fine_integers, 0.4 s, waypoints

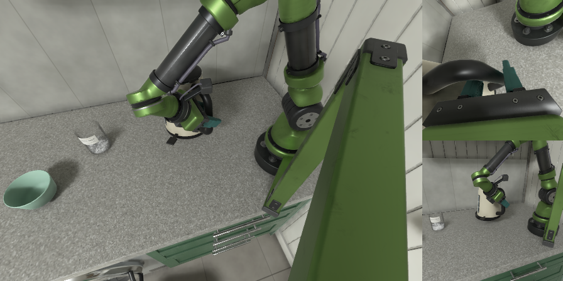R 216 96 165, -24 -71 -66, -85 48 -21, 40. Camera 18 435 540, 32 -54 -78, -86 -50 0
21582,9612,16458,11181,-21463,7607,3952

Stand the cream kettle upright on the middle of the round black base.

26509,4125,15639,10989,-21758,8184,117
